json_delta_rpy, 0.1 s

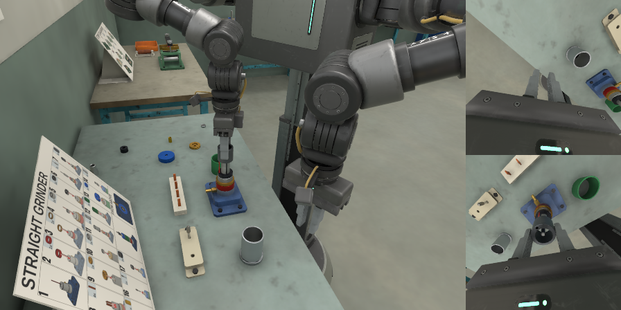R 340 -8 177, 0 1 -100, -80 -60 0, 43. L 422 298 181, 0 0 -100, -1 -100 0, 17. Base. Camera 822 460 607, -61 -56 -55, -68 73 2

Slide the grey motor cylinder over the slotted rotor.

{"right": {"position": {"x": 0.1, "y": 0.1, "z": -2.3}, "grip": 0.36}}
